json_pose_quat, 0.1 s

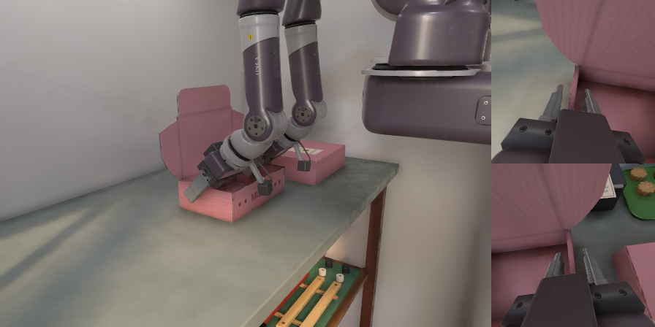R 473 -69 48, 70 -3 -71, 2 -100 6, 39. L 470 143 50, 70 5 -71, 1 -100 -6, 39. Base. Camera -18 678 318, 54 -79 -28, -83 -56 -1
{"right": {"position": [0.473, -0.069, 0.048], "rotation": [0.025, 0.925, 0.020, 0.379], "gripper": 0.039}, "left": {"position": [0.470, 0.143, 0.050], "rotation": [0.032, -0.925, 0.006, -0.379], "gripper": 0.039}, "base": [0.000, 0.000, 0.000]}

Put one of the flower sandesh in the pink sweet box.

{"right": {"position": [0.465, -0.072, 0.088], "rotation": [-0.003, 0.924, 0.015, 0.381]}, "left": {"position": [0.463, 0.145, 0.090], "rotation": [0.006, -0.926, 0.008, -0.376]}}
